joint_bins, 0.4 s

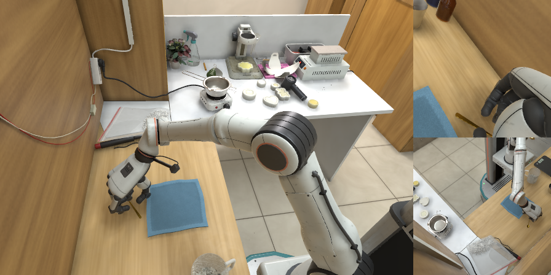R joints 48 32 91 27 66 -120, 561 -351 15, 0 0 -100, 88 48 0, 11, tips 24 44 154, 25 90 156, 9 62 105, -14 57 94, -30 56 85. Torso joints 348. Camera 433 153 809, -16 -70 -69, -98 17 5

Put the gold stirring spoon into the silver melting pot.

128 130 130 131 125 126 19 128 128 128 128 128 128 128 128 128 128 128 128 128 128 128 128
